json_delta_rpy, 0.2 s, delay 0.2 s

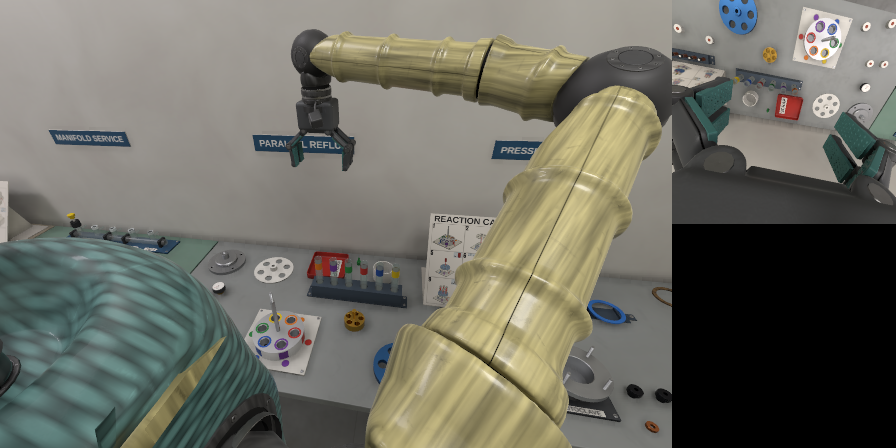R 674 26 512, 3 -1 -100, -2 100 -1, 112. Base. Camera 24 -238 789, 79 29 -54, 32 -95 -4

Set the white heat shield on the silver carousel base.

{"arm": {"position": {"x": 9.4, "y": 23.9, "z": -37.9}, "rotation": {"roll": 0.4, "pitch": -3.3, "yaw": 2.2}}}
